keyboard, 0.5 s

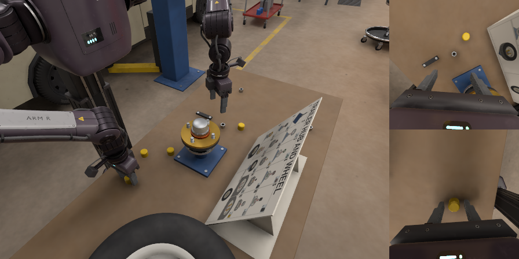R -254 644 413, 1 100 1, -85 0 53, 48. L 70 518 658, 0 100 0, 36 0 -93, 80. Base. Camera 664, -3 71 71, 100 4 0

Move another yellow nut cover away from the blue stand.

R> d11 r46 w35
